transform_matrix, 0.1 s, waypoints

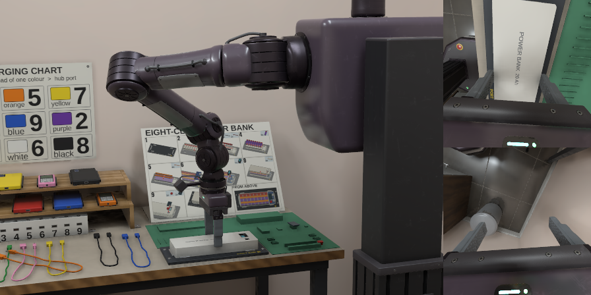R 559 -331 174, 0 0 -100, 90 43 0, 110. L 344 273 40, 1 0 -100, 100 0 1, 79. Base. Camera -1245 680 576, 95 -26 -18, -26 -96 -1
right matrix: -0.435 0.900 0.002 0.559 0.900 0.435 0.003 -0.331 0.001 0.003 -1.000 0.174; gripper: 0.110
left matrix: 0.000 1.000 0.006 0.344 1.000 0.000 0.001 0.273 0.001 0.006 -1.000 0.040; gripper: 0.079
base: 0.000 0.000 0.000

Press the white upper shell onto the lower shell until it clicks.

left matrix: 0.000 1.000 0.006 0.344 1.000 0.000 -0.003 0.273 -0.003 0.006 -1.000 0.038; gripper: 0.092
